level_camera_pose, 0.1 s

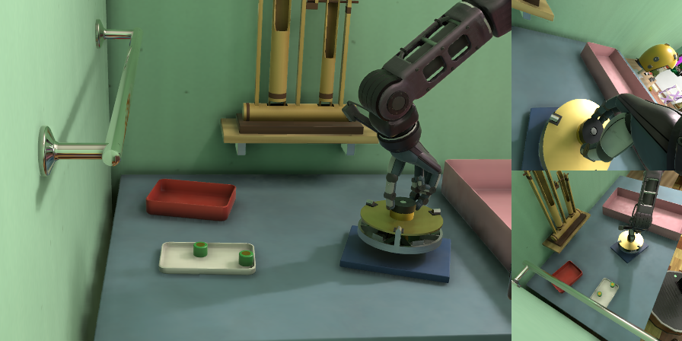R 256 475 1123, -12 99 -7, 85 14 51, 38, tips 13 14 105, 20 64 106, 5 64 106, -8 34 55, -18 33 50. Base. Camera 1373, 1 36 93, 100 -4 0
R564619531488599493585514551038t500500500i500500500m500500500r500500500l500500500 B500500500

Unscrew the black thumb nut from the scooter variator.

R564619531488599493585514552021t501519496i499491498m500491497r500500498l501500498
